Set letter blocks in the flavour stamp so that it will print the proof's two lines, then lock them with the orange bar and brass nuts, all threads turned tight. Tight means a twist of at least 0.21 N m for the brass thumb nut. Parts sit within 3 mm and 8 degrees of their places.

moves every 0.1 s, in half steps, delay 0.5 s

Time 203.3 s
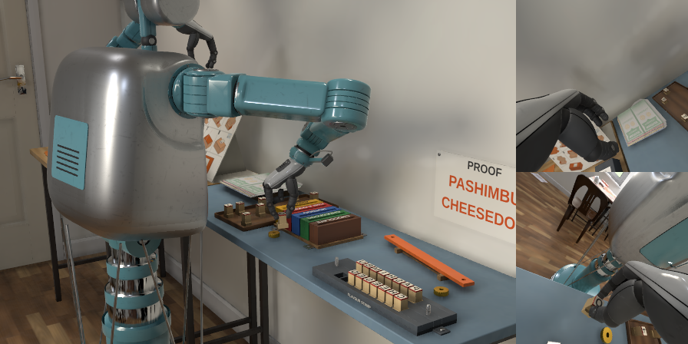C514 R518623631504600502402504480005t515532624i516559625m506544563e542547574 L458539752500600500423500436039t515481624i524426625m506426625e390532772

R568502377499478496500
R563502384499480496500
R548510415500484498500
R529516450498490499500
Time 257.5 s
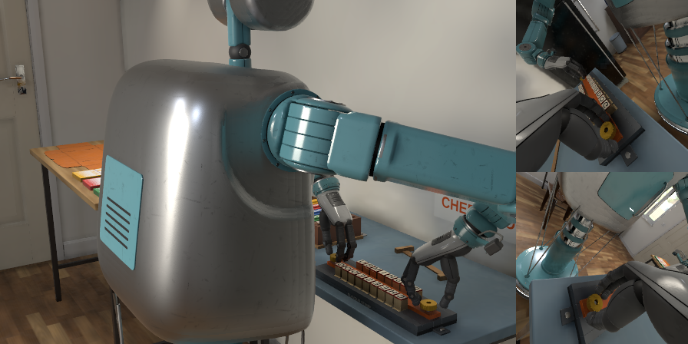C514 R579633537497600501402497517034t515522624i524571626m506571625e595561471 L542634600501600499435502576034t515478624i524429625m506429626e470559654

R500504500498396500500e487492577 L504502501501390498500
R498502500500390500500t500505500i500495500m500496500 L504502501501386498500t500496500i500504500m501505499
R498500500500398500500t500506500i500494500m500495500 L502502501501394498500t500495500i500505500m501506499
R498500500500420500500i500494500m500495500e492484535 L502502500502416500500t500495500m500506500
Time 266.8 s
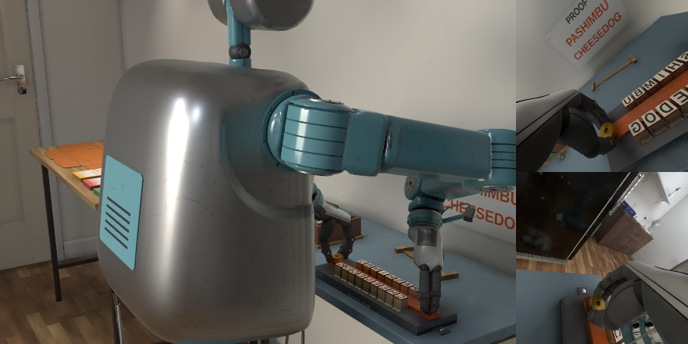C514 R578634537499600498462498408025t515526624i524565626m506567625e592560498 L542635600503600501413503450023t515473624i524435626m507435625e467588641

R500500500500590500500t500506499m500497499e502502419 L498502500498582500500e531444519
R500500500500584500500 L500502500498576500500
R500502500502584500500 L500502500500576500500
R500502502502584500500t500507498e490492422 L500502500500578500500
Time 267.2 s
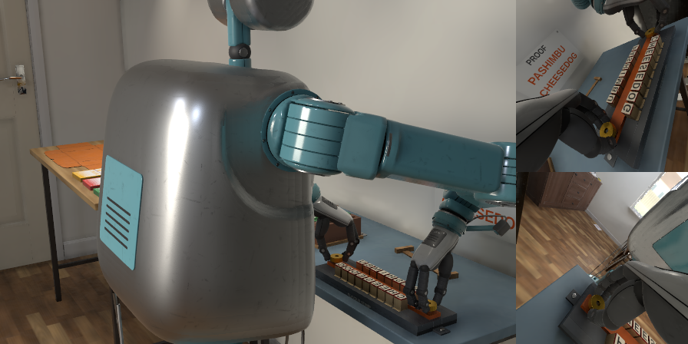C514 R578634537497600499408497461024t515527624i524565626m506567625e594562483 L542635600502600500402502520022t515472624i524434626m507435625e461572650

R502500501500586500500t500506498m500498499 L500502500500580502500
R502500501500586500500t501507498 L500500500500580502500
R502502501500584500500 L498500499500580500500
R502502501502582500500t500508498i499494498m500497499 L498500499500578500500
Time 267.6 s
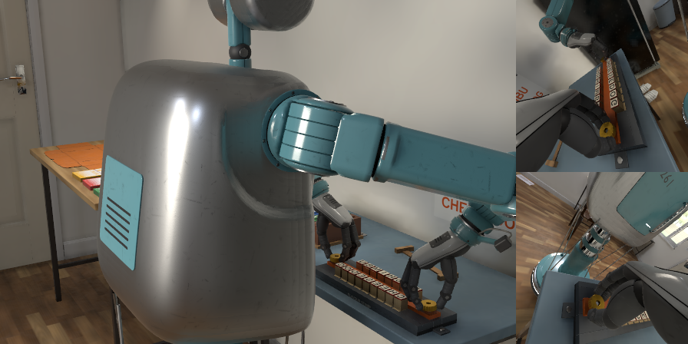C514 R578635536498600501406498533024t515527624i524565626m506566625e594562466 L542635600502600498434503575022t515472624i524434626m507434625e468563653

R502502500502578500500t500509498 L500502500500572500500
R500500500500572500500m500497499e476526458 L500502500500568502500
R500502502500570500500e464558459 L500500500500566502500
R500502502500578498500t501506499i499496499m500498500e455578465 L498500500502572500500
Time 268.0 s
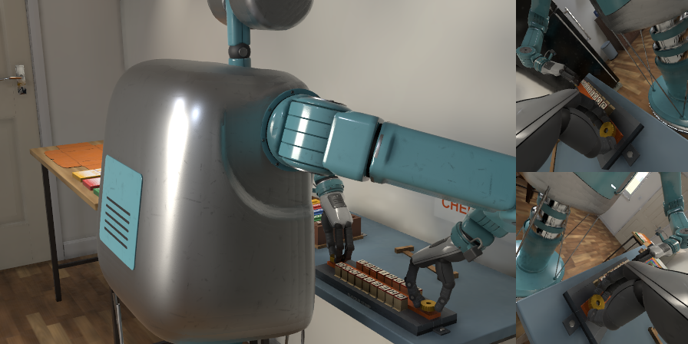C514 R578635536498600501442498581024t515527624i524565626m506566625e591560452 L542635600501600498485503599023t515472624i524434626m507434625e479565651

R502502500500588498500t501507499 L498502500502578500500
R504502501500598498500t501508498i499495499m500497499 L500502500500586500500e569492461
R504502501500608498500t501509498 L500502498500598500500e572482456
R502500501501614498500 L498500500502606500500
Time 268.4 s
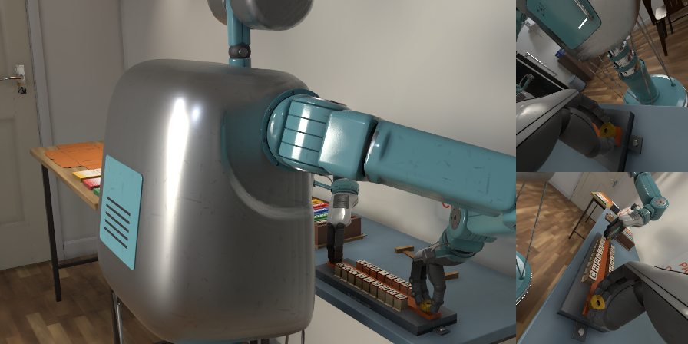C514 R578635537499600502485498599023t515527624i524565625m506566624e586564444 L542635600499600497529503596022t514472624i524434626m507434625e492566646

R502500500501606498500 L498500500502610500500e559484455
R502500500500584498500t501510498 L498502500502606500500
R502500500500546498500 L500502500502594500500
Rt501509498 L500500500500574500500e528478479
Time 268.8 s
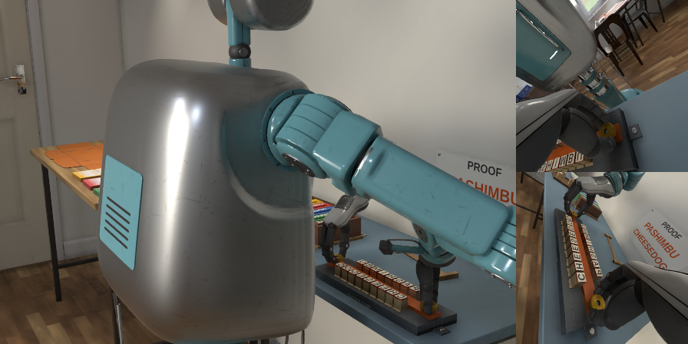C514 R578635537501600501547498588023t515527624i524565625m506566625e579580444 L542635600498600498577503563023t514472624i524435626m507435625e506565638

L500500500500542500500
hold
Rt500510497
hold
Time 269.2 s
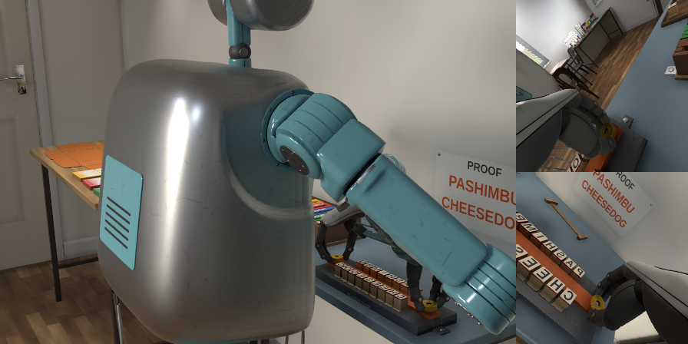C514 R578635537502600502592497538023t515527624i524564625m506566624e574593456 L542635600498600500599502484023t514473624i523435625m507435625e516562630

Rt500509498 Lt501490498i500503499m499503499
R502500500498496500500t500504500i500498500m500499500 L500502500500496500500t501496499i500502499m500501499
R502500500498492500500t500500501i500501500m500501500 L500502500500492500500t500501500i500499500m501500500
R502500500500470500500t500499500 L500500500500468500500t500501500m501499500
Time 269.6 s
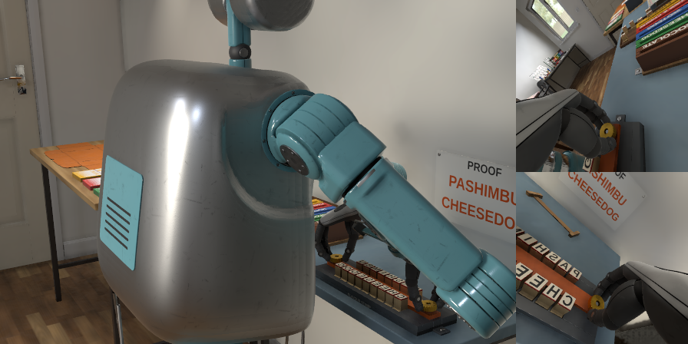C514 R578635537503600501593497537023t515527624i524565625m506565624e574593456 L542635599497600501594503466023t515473624i523435625m507435625e518559629

R501502498500438500500t500499500i500502500m500502500 L500500502500438500500t500502500i500498500m500498500
R500500498498408500500t500498499i500503500m500503500 L502500501500410500500t500502500i500497500m500497500e473510525
R500496498498390500500t500497500i500504500m500504500 L500500502500390498500t500504500i500496500m500496500
R500496498500390502500m500502500e529410450 L500500502500390498500t500503500m500497500
R500496498500400502500t500499500i500504500m500502500 L499498502498402500500t501501500i500497500m500498500
